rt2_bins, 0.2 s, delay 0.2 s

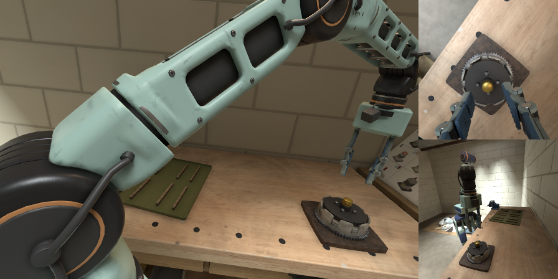R 623 -257 1080, 1 1 -100, 8 100 1, 46. Base. Camera -5 -192 1320, 76 53 -36, 60 -80 8

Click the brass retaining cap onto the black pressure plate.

0 127 128 130 128 128 128 170 128 128 128
